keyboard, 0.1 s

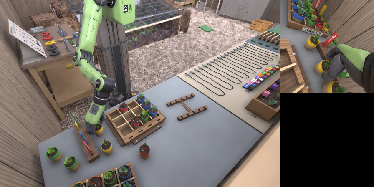R -221 600 391, -16 98 7, -42 0 -91, 51, tips 15 15 124, 24 81 125, 6 80 125, -10 41 65. Base. Camera 1485, -1 69 72, 100 2 0

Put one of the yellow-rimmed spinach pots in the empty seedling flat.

> f1 x6
